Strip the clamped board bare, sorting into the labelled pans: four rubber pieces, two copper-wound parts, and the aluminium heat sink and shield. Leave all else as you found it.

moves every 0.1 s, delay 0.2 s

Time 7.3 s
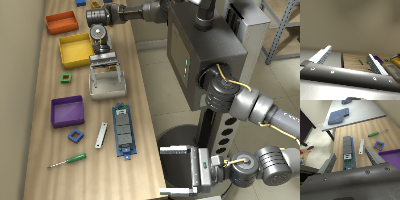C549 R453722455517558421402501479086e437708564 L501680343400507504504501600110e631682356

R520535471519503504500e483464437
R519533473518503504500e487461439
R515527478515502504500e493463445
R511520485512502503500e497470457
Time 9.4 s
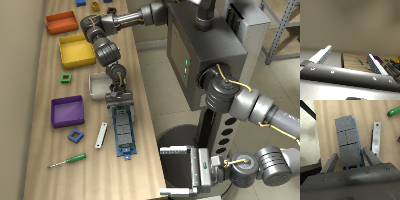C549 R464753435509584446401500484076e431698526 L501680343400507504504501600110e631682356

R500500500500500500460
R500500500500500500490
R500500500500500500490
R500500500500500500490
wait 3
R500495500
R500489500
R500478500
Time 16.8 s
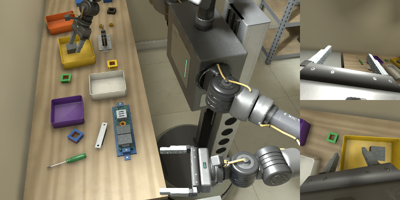C549 R401737537456583467439500579071e462682610 L501680343400507504504501600110e631682355

R533499442500484499500
R534500441500483500500
R534500441499483500500
R533500442499484500500e471497461
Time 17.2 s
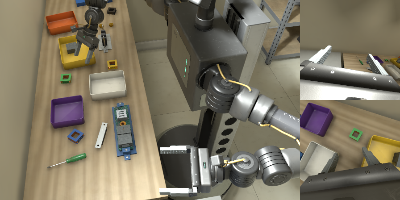C549 R413737515464584459424500565074e452682600 L500680343400507504504501600110e631682355

R533500443500484499500
R534500443500484500503
R534500443500484500500
R534500443500484500504
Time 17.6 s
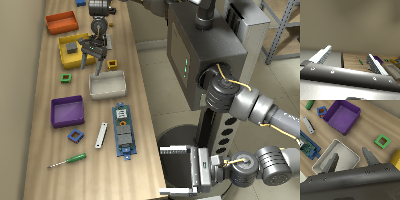C549 R426737492474584452412500547074e440682583 L500680343400507504504501600110e631682355

R533499443500484499500
R533500443500484499500
R534500443499483500500
R535501443499482500500e490500441
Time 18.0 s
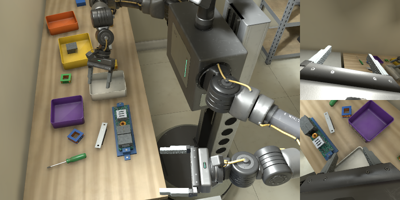C549 R439737470485584448404500527078e432682561 L500680343400507504504501600110e631682355

R535501444500481500503
R534502444500481500500
R534504445500483500500
R532506447499487500500
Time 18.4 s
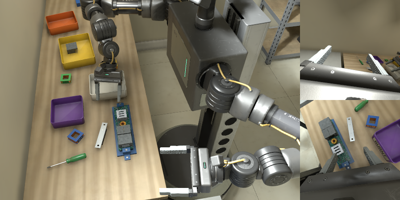C549 R452738449498584446400500504081e429682538 L500680343400507504504501600110e631682355

R527507456499490500500
R520507467500493500500
R511504482500496500500
L500500501
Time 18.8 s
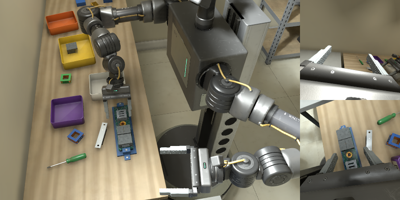C549 R464740430507584446401500486081e430685519 L500680343400507504504501600110e631682355

hold
hold
hold
R500509497
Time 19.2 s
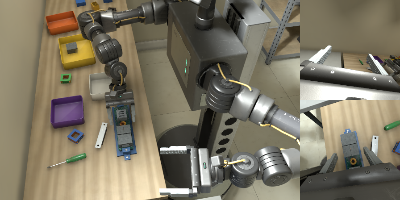C549 R466741427509584446401500484081e431685517 L500680343400507504504501600110e631682356

R500518493
R501525490
R502525490
R502521492
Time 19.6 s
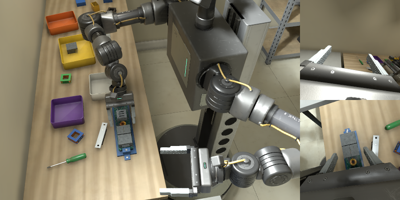C549 R466745425509584446401500484081e432690516 L501680343400507504504501600110e631682356

R501516495500499500460
R500509497499499500460
R500504499500500500460
R500501500500501500460
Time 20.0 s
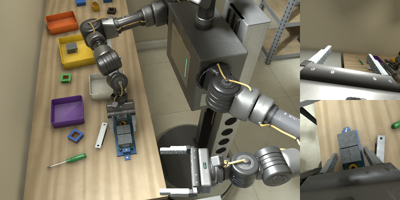C549 R466753422509584446401500484068e433695514 L501680343400507504504501600110e631682356

R499500500500500500460
R499500500500500500460
R499500500500501500460
hold
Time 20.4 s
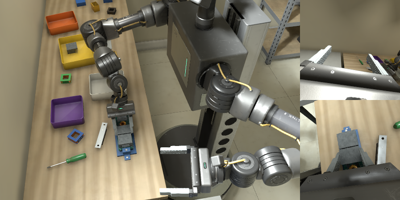C549 R467753422509584446401500484054e433696514 L501680343400507504504501600110e631682356

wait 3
R499495500
R499489500
R499476500500500500500
R497462502500501500500
R491462514500505500500
R482466526500511500500
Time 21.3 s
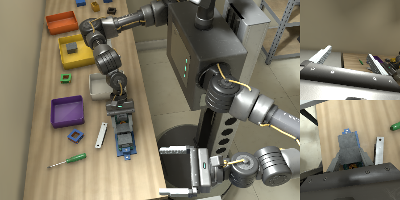C549 R466746422509584446401500484054e432690514 L500680343400507504504501600110e631682356

R473475538500516500500
R469485544500519500500
R467494549500520500500e495481548
R465498551500519500500e498478551
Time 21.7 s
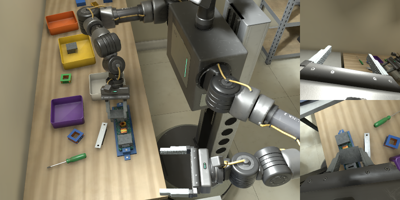C549 R457736434499584445400500502054e429681525 L500680343400507504504501600110e631682356

R464499552500518500500e501482553
R464499553500518500500
R464500554500517500500
R464501554501517500500
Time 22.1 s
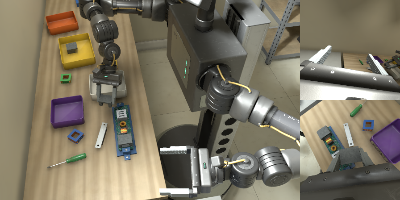C549 R444735454485583447404500527054e429675546 L501680343400507504504501600110e631683355

R464500553501517500500
R464500553500517500500
R464500554500517500500
R464500554500518500500e518499546
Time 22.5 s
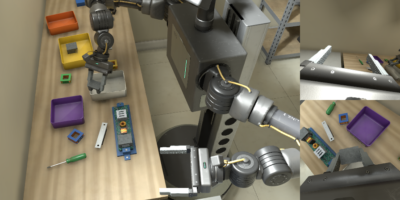C549 R430735474474584452412500548054e433676566 L500680343400507504504501600110e631683355

R464500554500518500500e520497543
R464500554500518500500
R465501554500517500500
R464499554501517501500
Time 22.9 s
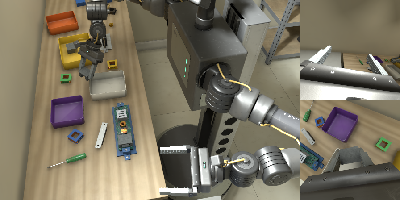C549 R416736495464584459426501567054e441676584 L501681343400507504504501600110e631683355

R465501555501518501500
R465501555500519500500
R466502553500520500500
R466504552500520500500
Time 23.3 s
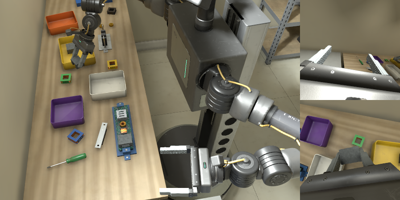C549 R402736516455584469444500583054e449678596 L500680343400507504504501600110e631682355

R467507552501518501500e515500516
R468509551500514500500e514502516
R474509543500511501500
R481510531500508500500
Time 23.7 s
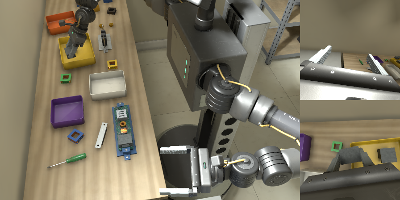C549 R390738536449584480464500593054e454679603 L500680343400507504504501600110e631682355

R489505517
R496502505500502500500
hold
hold
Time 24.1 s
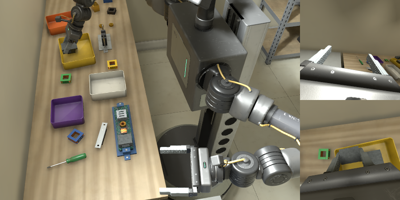C549 R384740544448584484471500596054e456680605 L500680343400507504504501600110e631682355

hold
R500500500
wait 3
R499513500
R499527500
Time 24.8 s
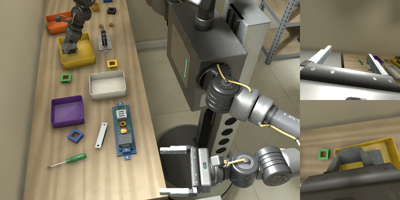C549 R385741544447584484471501596054e456680605 L500680343400507504504501600110e631682355

R499538500
R499538500
R500531500
R501521500500499501514
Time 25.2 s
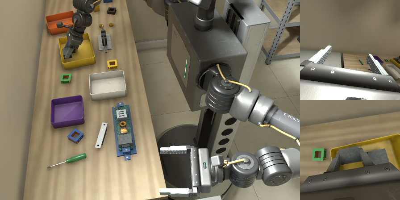C549 R384753544448584484472501596054e456686604 L500680343400507504504501600110e631682355

R501510500
R500504501
R500501501
hold
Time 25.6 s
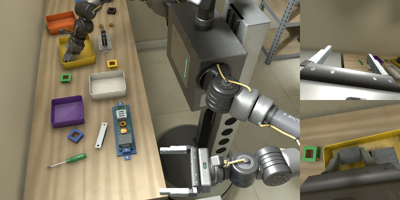C549 R384758544447583484471500596068e457689605 L500680343400507504504501600110e631682355

hold
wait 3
R500486500
R500471499
R504456493500497500500
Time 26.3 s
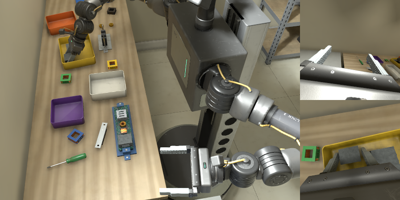C549 R384758544447583484471500596068e457688605 L500680343400507504504501600110e631682355

R509453484500492499503e496476498
R517461472501487499500
R523474461501484500500
R530487452500482500500
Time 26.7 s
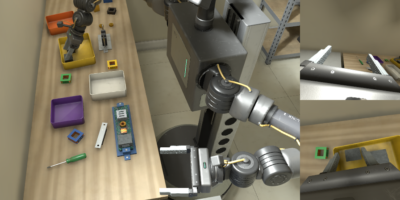C549 R386743541448583480465500594070e456680604 L501680343400507504504501600110e631682355

R532493447500481500500
R534497446500482499500
R534499445500482499500
R535500445500483500503
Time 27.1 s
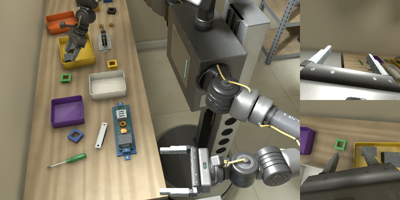C549 R397737523454583469444499583071e451679599 L500680343400507504504501600110e631682355

R535500445500484500500e479497471
R535500446500484500500e478494466
R534500446499484499500
R535502447500484499500
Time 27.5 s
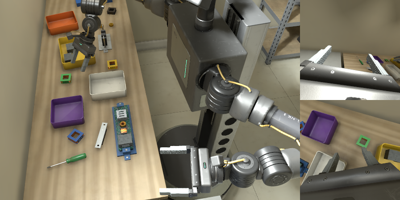C549 R411737502462584461427499569074e443678587 L500680343400507504504501600110e631681356

R534498446500484500500
R534499446500483500500
R535500446499483500503
R535500447499484500500
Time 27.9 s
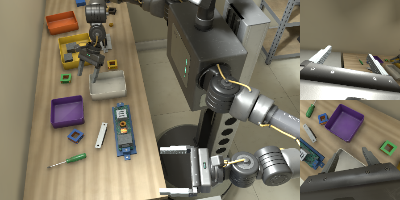C549 R424737481471584454414499552074e435678571 L500680343400507504504501600110e631682355

R535500447500484500503e487499447
R535500447500484499500e490496447
R535500447500483499500
R535500448500483500500
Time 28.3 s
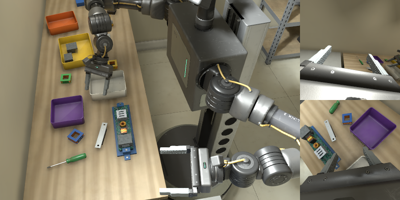C549 R437737461482584448405500532078e430677551 L500680343400507504504501600110e631682355

R535500448500482500500
R535501448500481500500
R534503449499481500503
R534504450499484500500
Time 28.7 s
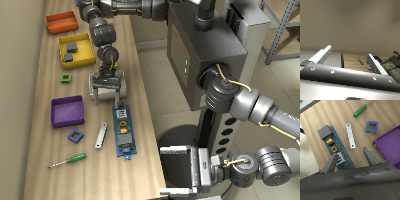C549 R451737440495584446400500509078e429678530 L500680343400507504504501600110e631682355

R533506451499487500500
R527506460500491500500
R520507470500493500500
R511504484500496500500
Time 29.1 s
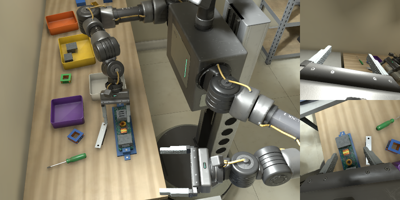C549 R464739421506584446401500489081e432681511 L500680343400507504504501600110e631682355

hold
hold
hold
hold
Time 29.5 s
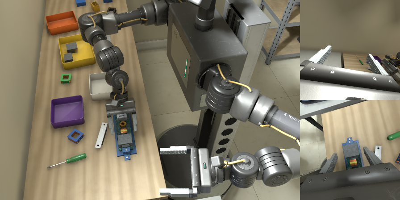C549 R468741415509584446401500484081e434682507 L500680343400507504504501600110e631682355

R500509496
R500518493
R501525490
R501525490
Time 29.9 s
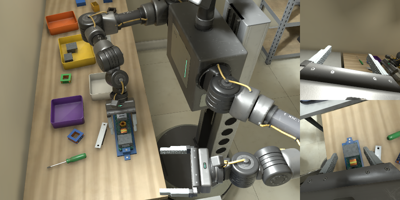C549 R468743415509584446401500484081e434684506 L501680343400507504504501600110e631682355

R502521491
R501515494499500500460
R501508497499500500460
R500504500500500500460
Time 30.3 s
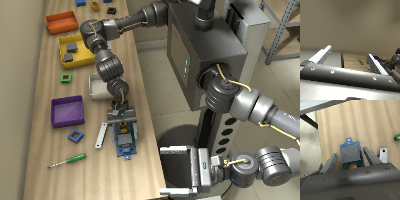C549 R468751411509584446401500484081e435690503 L500680343400507504504501600110e631682356

R500501501500500500460
R500501501500500500490
R500501501500500500490
R500501501500500500490
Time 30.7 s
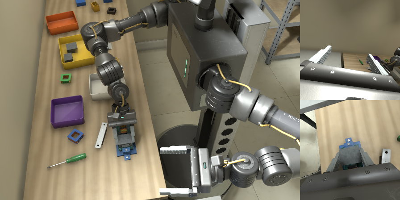C549 R468753410509584446401500484055e436691503 L501680343400507504504501600110e631682356

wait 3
R500496501
R500490501
R500478501
R499469503500501500500
R494464512500504500500
R485465525500509500500
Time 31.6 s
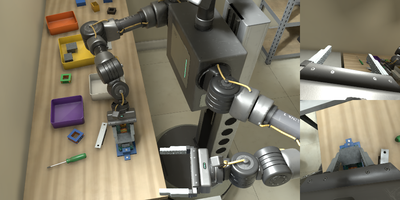C549 R468748411509584446401500484055e435686503 L500680343400507504504501600110e631682355

R478473538500514500500
R475484546500518500500
R473493551500519500500e490487544
R471497553501518500500
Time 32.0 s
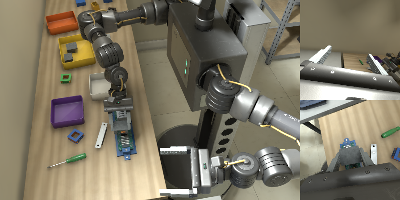C549 R462736421502583445400500497055e431678514 L500680343400507504504501600110e631682355

R470500555501517500500
R471501556501516500500
R471500556500516500500
R470500556500516500500e502494554
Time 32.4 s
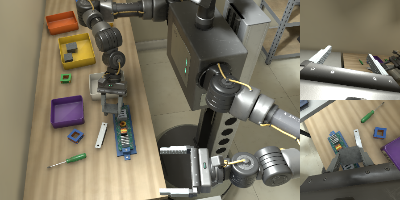C549 R451735441489584446402500521055e429675533 L501680343400507504504501600110e631682356

R471500555500516500500e506485555
R471500556500516500500e510483555
R471500557500516500500
R471500556500516500500
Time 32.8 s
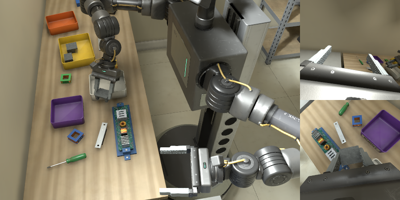C549 R440735462477583450409500541055e431671554 L500680343400507504504501600110e631682355

R471500557501516500500
R471500556501516500500
R471500556501516500500
R471500556500516500500
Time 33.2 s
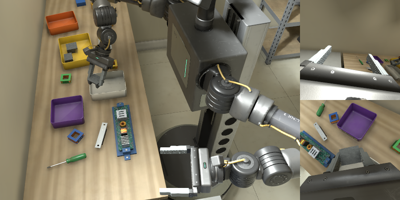C549 R429735484467583456420500559055e437671575 L500680343400507504504501600110e631682355

R471500557500516500500e527502546
R471500557500516500500
R471500557500517500500
R472502557500518500500
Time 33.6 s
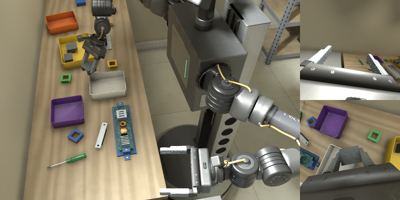C549 R418735506459584464434500575055e447673593 L500680343400507504504501600110e631682355

R472503557500519501500
R472504556500519501500
R472506555500517500500
R474508553501513500500e522503520
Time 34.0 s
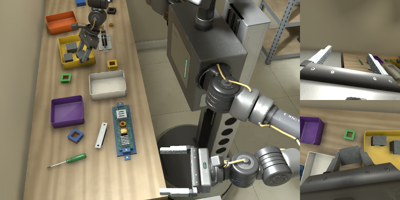C549 R407736527451583474453500588055e457676605 L500680343400507504504501600110e631682355

R479510544501509500500
R485509533500507501500
R492506517
R497502506500502500500
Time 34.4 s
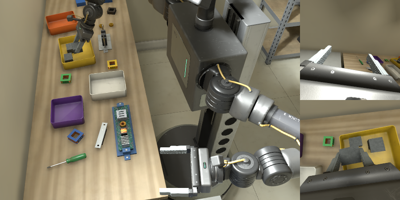C549 R398739546448584483468500595055e464677611 L500680343400507504504501600110e631682355

R499499500
hold
hold
hold
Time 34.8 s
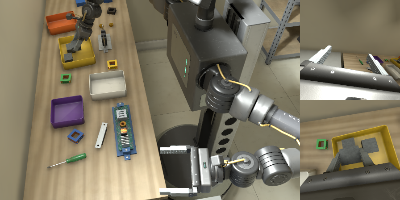C549 R396740549448584484471500596055e464678612 L500680343400507504504501600110e631682355

R501513500
R501527499
R501539499
R500539500
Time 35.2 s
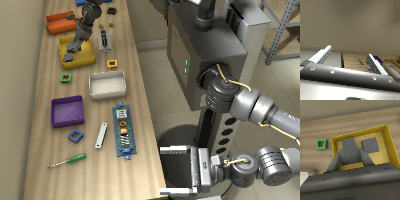C549 R396745549448584484471500596055e464680612 L501680343400507504504501600110e631682355

R500531501
R501521501500500501513
R501511500
hold
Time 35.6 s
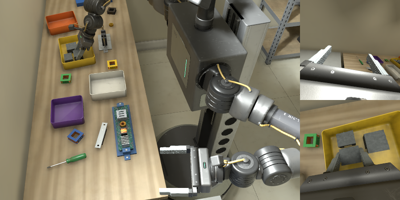C549 R396757549448584484471500596059e464685612 L500680343400507504504501600110e631682355

hold
R500500500
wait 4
R500486500
R500471499
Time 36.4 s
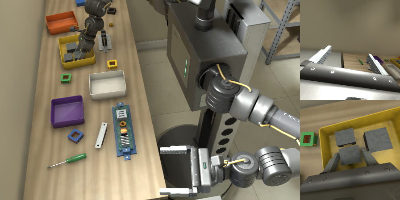C549 R396758549447583484471500596068e464685612 L500680343400507504504501600110e631682355

R502456492500496500500
R507453484500492500497
R513461471500487500500e492482494
R518475461500483500500e488486490
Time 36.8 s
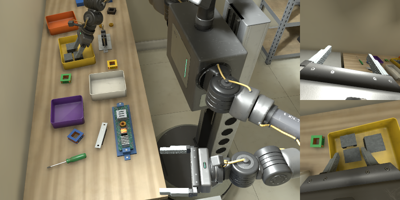C549 R397745546448583481466500594068e464680612 L501680343400507504504501600110e631682355

R522487451500480500500
R524493445500480500497 L500500500
R526496443499481500500
R527499442499481500500
